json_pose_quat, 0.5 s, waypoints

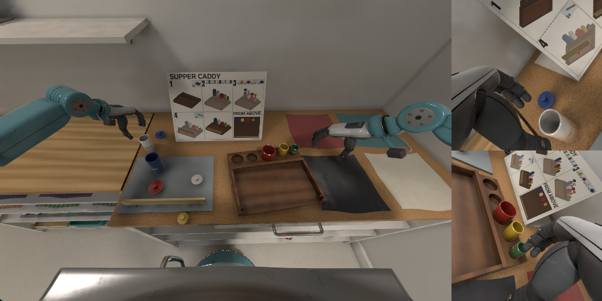R 469 -353 943, 0 0 -100, 68 73 0, 68, tips 15 5 124, 21 88 125, 4 88 125. L 579 359 933, 0 0 -100, -96 26 0, 60, tips 15 -9 125, 21 -85 126, 4 -84 125. Base. Head 0 52. Camera 143 0 1357, 62 0 -79, 0 -100 0
{"right": {"position": [0.469, -0.353, 0.943], "rotation": [0.000, -0.368, -0.930, -0.001], "gripper": 0.068, "thumb": [0.015, 0.005, 0.124], "index": [0.021, 0.088, 0.125], "middle": [0.004, 0.088, 0.125]}, "left": {"position": [0.579, 0.359, 0.933], "rotation": [0.001, 0.607, -0.795, -0.001], "gripper": 0.060, "thumb": [0.015, -0.009, 0.125], "index": [0.021, -0.085, 0.126], "middle": [0.004, -0.084, 0.125]}, "base": [0.000, 0.000, 0.000], "head": [0.002, 0.907]}

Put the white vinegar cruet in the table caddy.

{"right": {"position": [0.455, -0.397, 0.944], "rotation": [0.002, -0.300, -0.954, 0.002], "gripper": 0.069, "thumb": [0.016, 0.004, 0.124], "middle": [0.004, 0.089, 0.125]}, "left": {"position": [0.583, 0.352, 0.912], "rotation": [0.000, 0.607, -0.795, 0.000], "index": [0.021, -0.084, 0.126]}, "head": [0.000, 0.907]}
